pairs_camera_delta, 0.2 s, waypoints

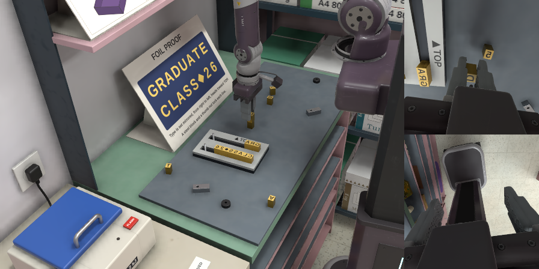R 723 -211 1218, 7 79 61, 93 17 -32, 94. L 143 -64 1428, 6 78 62, 53 -56 64, 17. Base. Camera 1783, -7 -79 -61

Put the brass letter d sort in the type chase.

R: position x=+0 y=+0 z=-1 | L: position x=-33 y=+54 z=-57 rotation rx=-0.8 ry=-2.3 rz=-1.8 grip=-17 | base forward=+0 left=+0 turn_left=+0.0
